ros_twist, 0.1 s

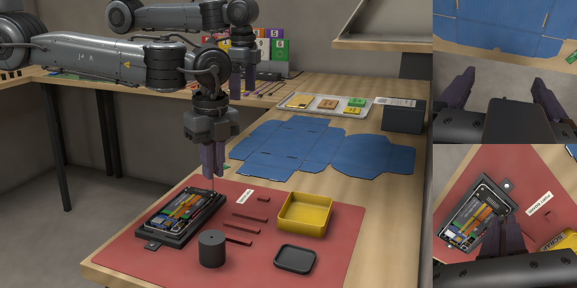R 423 -108 77, 0 0 -100, 58 82 0, 12. L 330 260 140, 0 0 -100, 0 -100 0, 94. Base. Camera 765 -754 426, -42 83 -37, 89 45 -2

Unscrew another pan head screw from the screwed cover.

right_twist: {linear: {x: 0.000, y: 0.006, z: 0.002}, angular: {x: 0.01, y: 0.00, z: -2.23}}
right_gripper: {position: 0.000}
left_twist: {linear: {x: 0.000, y: 0.000, z: 0.000}, angular: {x: 0.00, y: 0.00, z: 0.00}}
left_gripper: {position: 0.094}
cmd_vel: {linear: {x: 0.000, y: 0.000}, angular: {z: 0.00}}
